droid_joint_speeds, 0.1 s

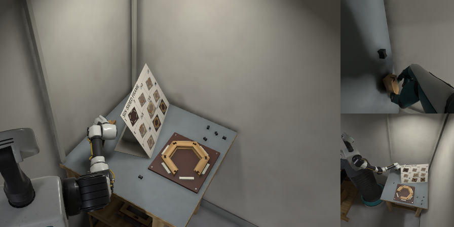R joints 33 7 57 17 -33 -75, 684 -321 31, 55 -49 -67, 67 74 0, 16, tips 15 25 124, 15 67 125, 7 44 70, -10 40 63, -21 39 56. Torso joints 462. Base. Camera -589 -177 1390, 67 -26 -70, -29 -95 7

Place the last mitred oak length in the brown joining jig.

[-0.28, -0.18, 0.87, -0.65, -0.76, 0.33, 0.99, 0.000, 0.000, 0.000, 0.000, 0.000, 0.000, 0.000, 0.000, 0.000, 0.001, -0.001, -0.015, -0.006, 0.001, -0.016, 0.000, 0.000, 0.000, 0.00]
